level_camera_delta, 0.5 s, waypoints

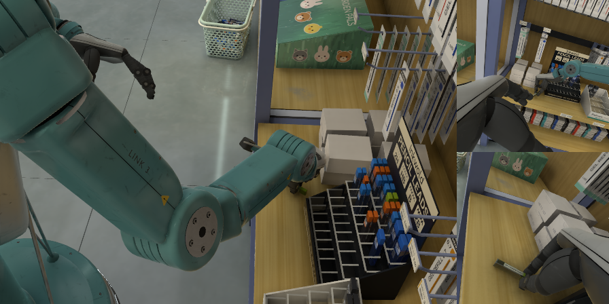R 145 746 638, -10 99 10, 72 0 70, 0, tips 14 35 126, 16 52 126, 6 44 68. L -200 562 692, 28 57 -77, -93 -3 -36, 96, tips 15 12 123, 21 -106 124, 4 -106 125. Camera 1182, 0 71 70, 100 0 0

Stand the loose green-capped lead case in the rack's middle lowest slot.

R496497497525500523500t501509497i500496499m500500500 L500500500
